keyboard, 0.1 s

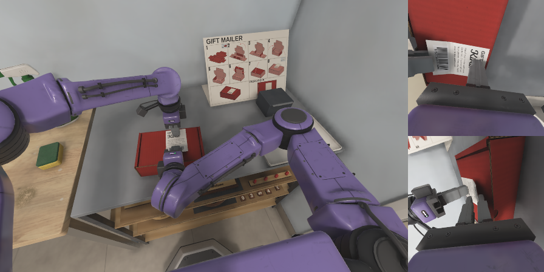R -93 457 302, -13 50 86, 7 87 -49, 13. L -105 465 395, 1 100 0, -15 0 99, 0. Base. Head -12 51. Camera 548, 0 78 63, 100 0 0

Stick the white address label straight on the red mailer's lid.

R> d9 r6 s14 k1 e1 j1 z3
